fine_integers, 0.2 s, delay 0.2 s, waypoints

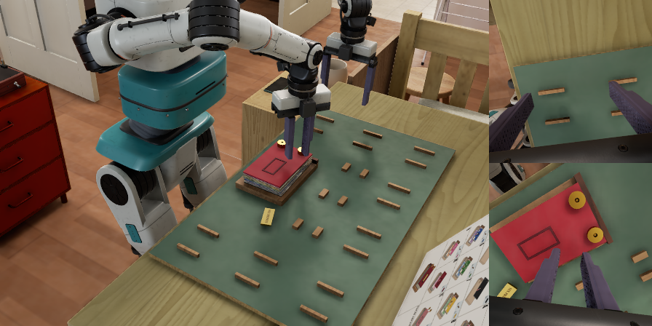R 392 24 96, 0 0 -100, 62 79 0, 32. L 374 343 106, 0 0 -100, 100 -1 0, 117. Base. Camera 863 -970 844, -43 69 -58, 84 54 1
39221,2433,9570,10288,29679,67,3237,37447,34279,10566,-22327,-22052,-5,11678,0,0,0

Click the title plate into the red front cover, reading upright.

39884,-2114,9598,-74,31418,1,3237,37428,34263,10548,-22239,-22161,44,11678,6,3,-5
